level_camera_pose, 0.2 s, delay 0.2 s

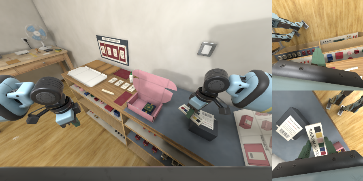R 289 399 275, -1 100 1, -86 0 -51, 44. L -279 400 220, 0 100 1, -50 -1 87, 0. Base. Head 0 41. Camera 584, 0 66 75, 100 0 0
R572600319499600501414500449044 L430600305500600501450499587000 B500500500 E500500

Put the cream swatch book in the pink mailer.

R572600319499600501414500449041 B531564404
